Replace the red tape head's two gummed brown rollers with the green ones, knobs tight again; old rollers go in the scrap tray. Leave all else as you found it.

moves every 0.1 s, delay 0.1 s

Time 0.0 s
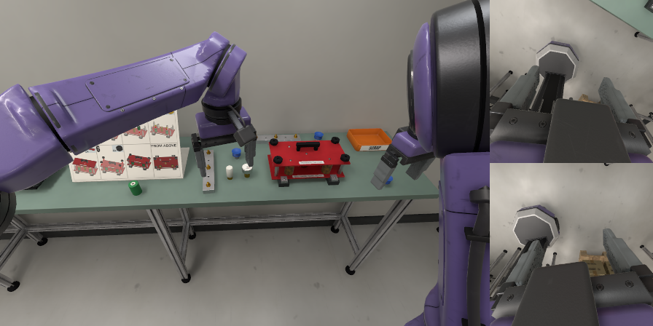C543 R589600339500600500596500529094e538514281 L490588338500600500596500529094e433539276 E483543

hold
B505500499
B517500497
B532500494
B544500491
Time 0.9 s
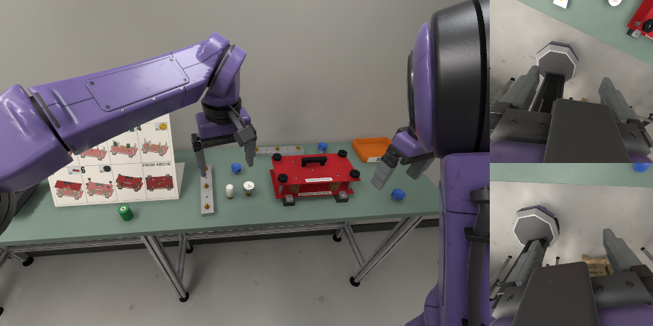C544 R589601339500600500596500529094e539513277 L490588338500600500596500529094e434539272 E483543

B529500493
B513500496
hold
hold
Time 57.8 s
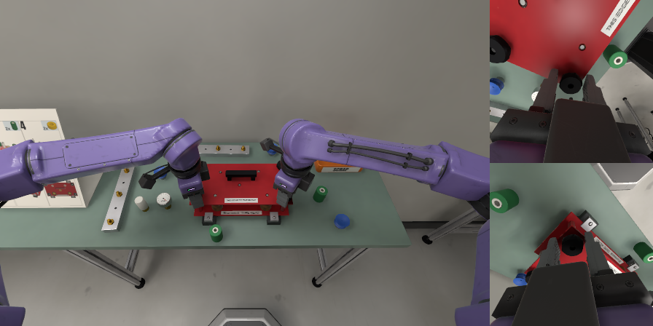C552 R528635325500600500441500419041e605576292 L467635325500600500530500405041e391571290 E500552

R499499500500554500500e500488500 L499499500500554500500
R499499500500566500500 L500500500500566500500
R500499500500570500500e499485500 L500500500500570500500
R500500500500571500500 L500500499500571500500
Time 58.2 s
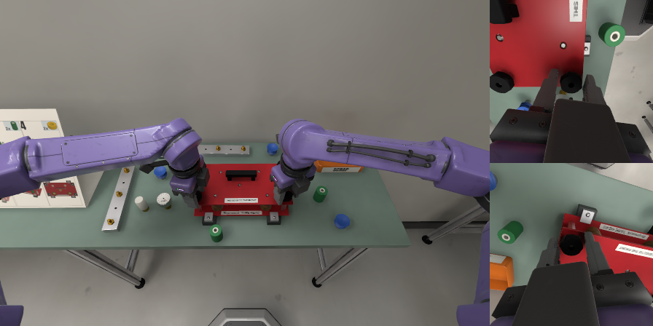C552 R528635325500600500406500467041e605572293 L467635325500600500471500404041e391569290 E500552

R500500500500571500500e498484500 L500500500500571500500
R500500500500571500500 L500499500500571500500
R500500500500571500500e497485500 L500500500500571500500
R500500500500571500500 L500500499500571500500
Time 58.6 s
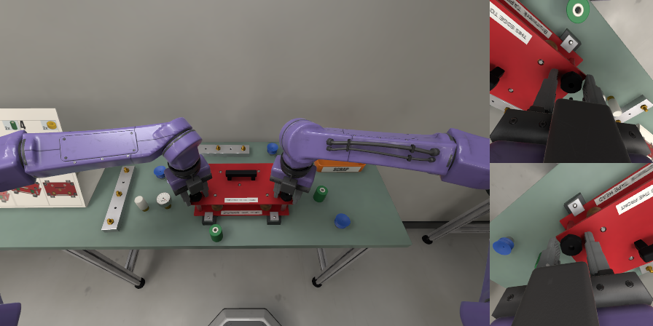C552 R528635325500600500412500547041e604566293 L467635325500600500410500456041e392565291 E500552

R500500500500571500500e496484500 L500499500500571499500
R500499500500572500500 L500500500500571500500
R500499499500572500500e496483499 L500499500500571500500
R500499500500571500500 L500500500500571500500
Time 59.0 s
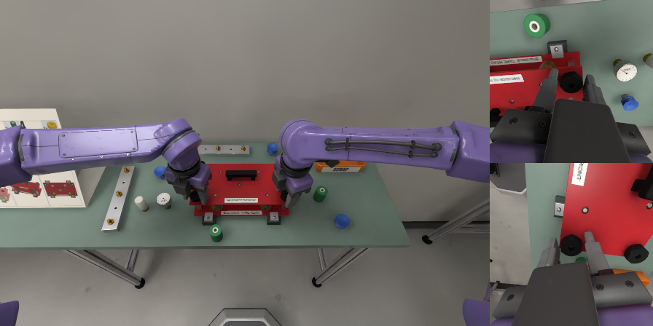C552 R528635325500600500475500597041e603561293 L467635325500600500407500536041e393561291 E500552

R500500499499571500500e494483499 L500499500500571500500
R500500500499571500500 L500500500500571500500
R500500500500571500500e493481498 L500500500500571500500
R500499500500571500500 L500500500500571500500
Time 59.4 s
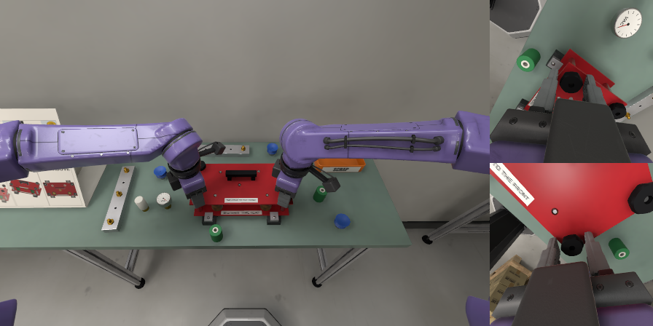C552 R528635325500600500554500584041e601554292 L467635325500600500464500593041e394558290 E500552

R500499500500571500500e490480498 L500500500499571500500
R500499500500571500500 L500500500499571500500
R500500500500571500500e489479497 L500499500500571500500e501496500
R500500500500572500500 L500500500500571500500
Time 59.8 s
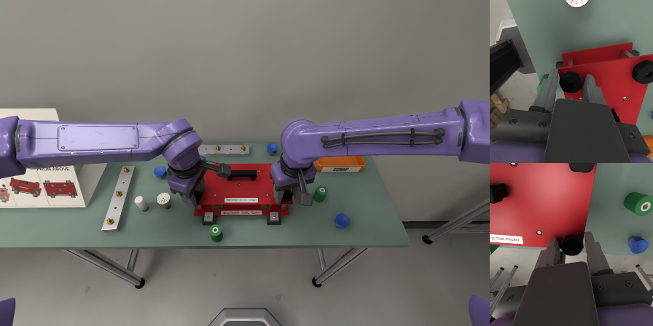C552 R528635325500600500599500517041e597547292 L467635325500600500544500590041e395555290 E500552

R500500500500572500500e486478496 L500500500500571500500
R500499500500571500500 L500500500500571500500
R500499500500571500500e483477494 L500499500500571500500
R500499500500571500500 L500499499500571500500
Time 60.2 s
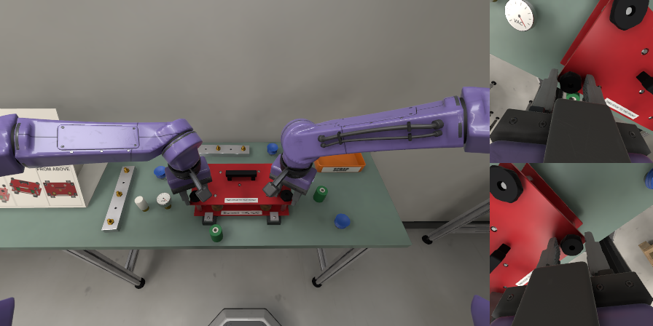C552 R528635325500600500572500431041e591537290 L467635325500600500598500519041e396553290 E500552

R500500500500559500500e483480494 L500500500500559500500
R500500500501537500500 L500500500500537500500
R500500500501516500460 L500500500500516500460
R501500500500505500500
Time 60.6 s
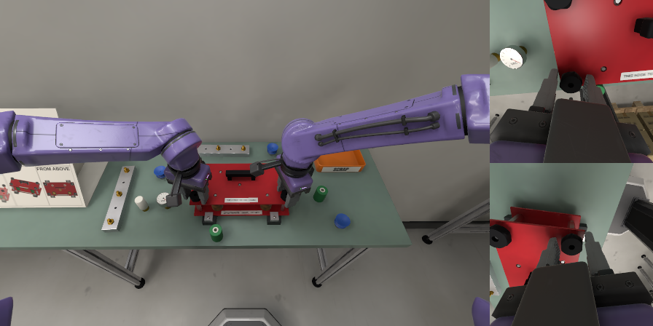C552 R528635325500600500529500404041e587532289 L467635325500600500595500469041e396552290 E500552

hold
hold
R500500500500486500500 L500500500500487500500
R500500500500463500500e514514504 L500500500500463500500
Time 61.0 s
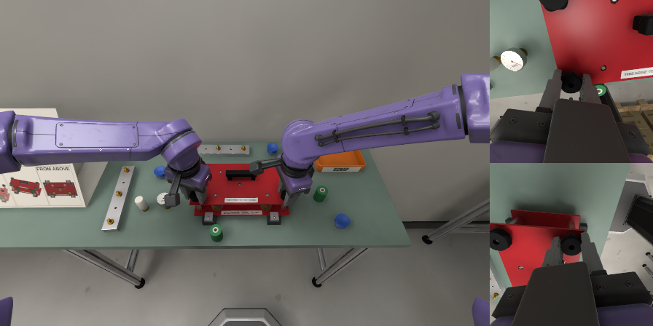C552 R528635325500600500528500404030e586532288 L467635325500600501595500468030e396552290 E500552

R500500500500441500500 L500500500500441500500
R500499500500429500500e523527507 L500500500500429500500
R500499500500424500500 L500500500500425500500
R500499500500423500500e520528505 L500500500500423500500
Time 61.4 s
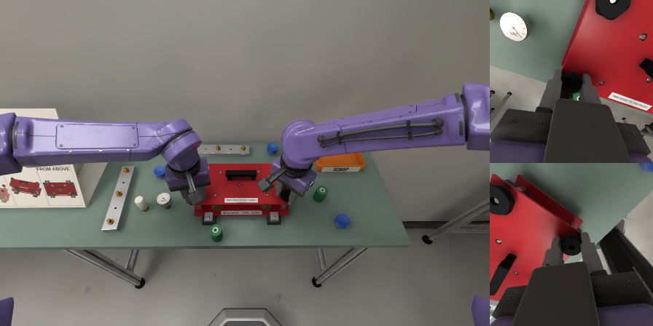C552 R528635325500600500580500440030e591537290 L467635325500600501595500531031e396553290 E500552

R500499500500423500500 L500500500500423500500
R500499500500423500500e515527504 L500500500500423500500
R500499501500423500500 L500500500500423500500
R500499501500423500500e512525503 L500500500500423500500
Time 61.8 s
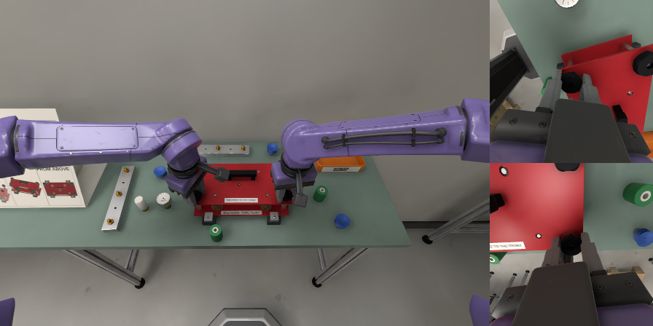C552 R528635325500600500597500525030e597546291 L467635325500600500535500594031e395555290 E500552

R500499500500423500500 L500500500500423500500
R500499500500423500500e509524503 L500500500500423500500e496512500
R500499500500423500500 L500500500500423500500
R499499500500423500500e507522502 L500500500500423500500
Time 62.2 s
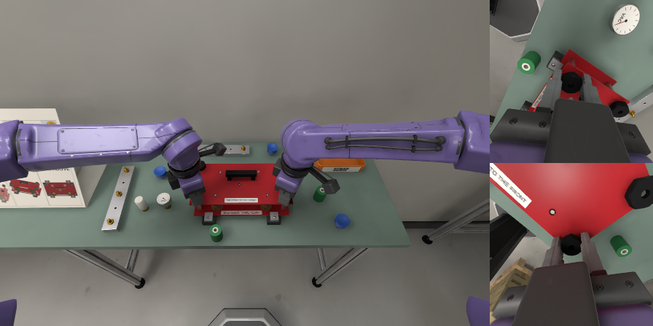C552 R528635325500600500541500591030e601554292 L467635325500600500449500586031e394558290 E500552

R499499500500423500500 L500500500500423500500
R499499500500423500500e506522501 L500500500500423500500
R499499500500423500500 L500500500500423500500
R499499500500423500500e505519500 L500500500500422500500
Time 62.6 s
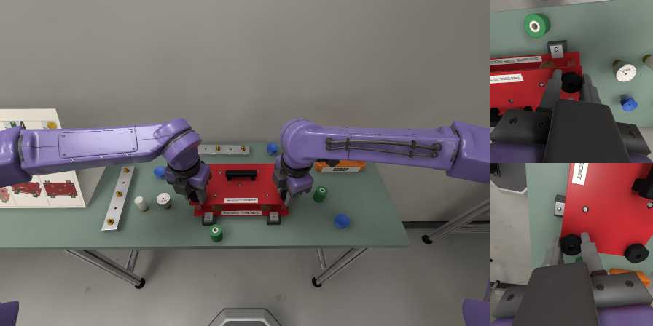C552 R528635325500600500454500589030e603561292 L467635325500600500401500515031e393562290 E500552

R500499500500423500500 L500500500500422500500
R500499500500423500500e503519500 L500500500500423500500
R500499499500423500500 L500500500500423500500
R500499499500423500500e504519499 L500500500500423500500
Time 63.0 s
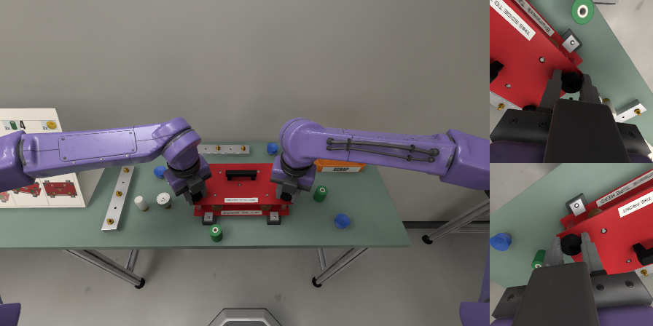C552 R528634325500600500402500520030e604567293 L467634325500600500427500432031e392565290 E500552

R500499499500423500500 L500500500500423500500
R500499499500423500500e502519499 L500500500500423500500e499506500
R500499499500437500500 L500500500500436500500e499511500
R500499500500460500500 L500500500500460500500
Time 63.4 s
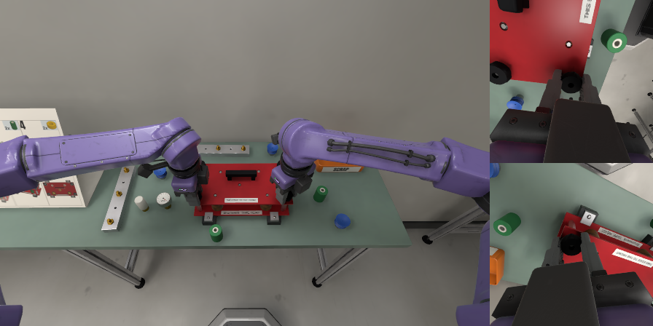C552 R528635325500600500422500437030e605573292 L467635325500600500506500400031e391568290 E500552

hold
L500500500500494500500
hold
hold
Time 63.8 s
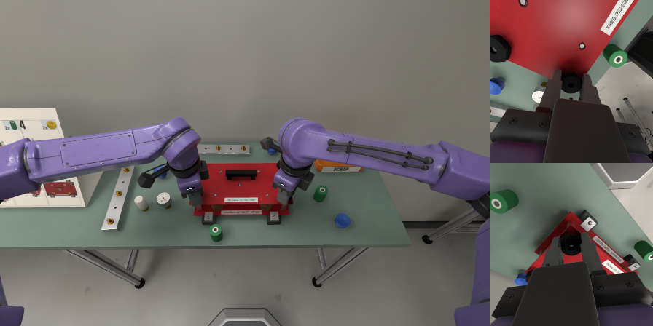C552 R528634325500600500440500420030e605576293 L467634325500600500530500405030e391570290 E500552

hold
R501499500500500500511 L500500500500500500510
hold
hold
hold
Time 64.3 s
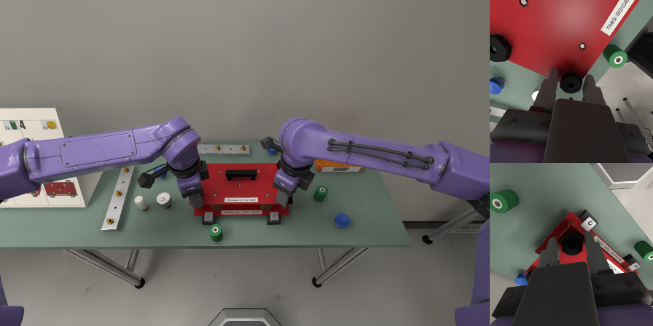C552 R528634325500600500440500420041e605575292 L467634325500600500531500405040e391570290 E500552

R500501499500504500500 L500500499500504500500
R500500499500525500500 L500500499500525500500
R500500499500549500500 L500499500500549500500
R500499500500566500500e498484501 L500499500500567500500
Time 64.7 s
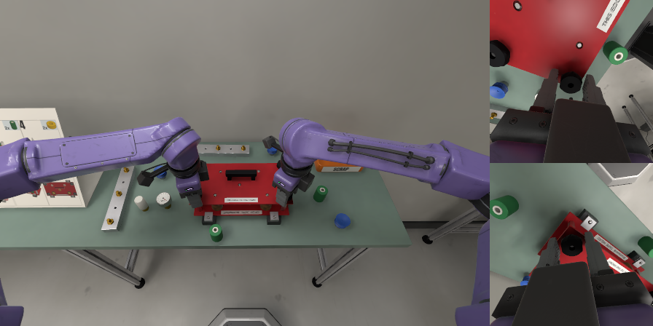C552 R528634325500600500429500430041e605575292 L467634325500600500517500401040e391570290 E500552

R500500500500574500500 L500499500500574500500
R500500500500576500500e499484500 L500500500500576500500
R500500500500577500500 L500500500500577500500
R500500500500577500500e498485500 L500500500500577500500
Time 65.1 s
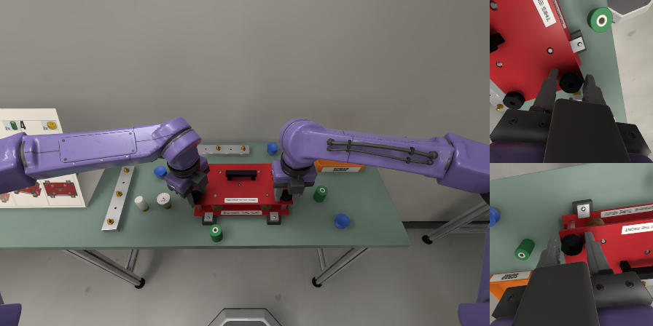C552 R528635325500600500400500506041e605569293 L467635325500600500437500422040e392566290 E500552

R500499500500577500500 L500499500500577500500e501493500
R500500500500577500500 L500500500500577500500
R500499500500577500500e494479500 L500500500500577500500
R500500500500577500500 L500500500500577500500
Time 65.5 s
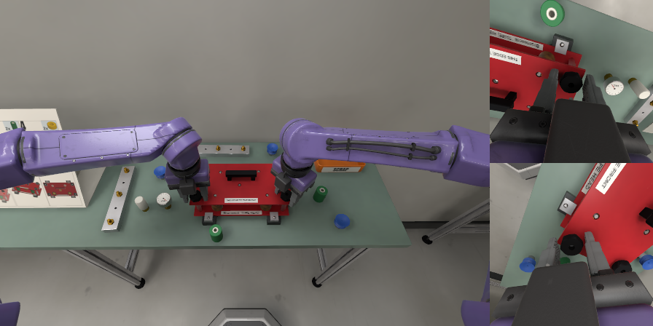C552 R528635325500600500442500582041e604564293 L467635325500600500400500500040e392563291 E500552

R500499500500577500500e495482499 L500499500500577499500
R500500500500577500500 L500500499500577499500
R500500499500577500500 L500499500500577500500
R500500499500577500500e492479498 L500500500500577500500
